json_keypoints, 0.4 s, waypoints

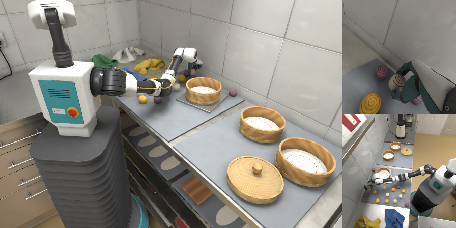R 658 -526 80, 23 10 -97, 84 -52 14, 42, tips 15 18 124, 23 74 125, 6 74 125, -9 40 60, -21 39 55. Base. Camera -826 -479 759, 81 5 -58, 7 -100 1
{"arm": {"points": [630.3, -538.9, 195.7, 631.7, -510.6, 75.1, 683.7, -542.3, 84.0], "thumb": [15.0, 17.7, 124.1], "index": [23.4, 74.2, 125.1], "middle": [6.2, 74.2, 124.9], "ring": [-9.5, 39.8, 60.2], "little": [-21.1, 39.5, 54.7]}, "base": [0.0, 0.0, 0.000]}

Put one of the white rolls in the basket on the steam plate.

{"arm": {"points": [562.0, -553.6, 236.0, 576.0, -532.6, 116.6, 606.2, -565.1, 122.8], "thumb": [15.6, 24.3, 123.8], "index": [23.6, 70.7, 124.7], "middle": [6.3, 70.6, 124.6], "ring": [-10.1, 42.5, 58.0], "little": [-21.1, 40.4, 53.2]}, "base": [-0.1, 0.0, 0.000]}
